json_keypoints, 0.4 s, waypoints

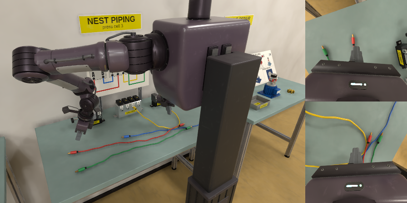R 361 -139 91, 5 -28 -96, -91 -40 7, 0. L 398 377 90, 22 32 -92, 90 -43 7, 0. Base. Camera -472 514 702, 75 -48 -46, -54 -84 1
{"right": {"points": [355.3, -106.0, 206.5, 370.4, -135.1, 90.7, 352.2, -143.1, 92.0]}, "left": {"points": [372.1, 339.4, 200.9, 407.3, 373.0, 90.7, 389.2, 381.6, 89.4]}, "base": [0.0, 0.0, 0.000]}

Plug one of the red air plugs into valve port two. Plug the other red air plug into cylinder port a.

{"right": {"points": [342.3, -110.5, 206.2, 372.8, -136.0, 90.5, 328.9, -152.6, 92.2]}, "left": {"points": [374.2, 337.2, 200.6, 419.7, 367.7, 91.3, 376.8, 386.8, 88.9]}, "base": [-0.3, -0.4, 0.000]}
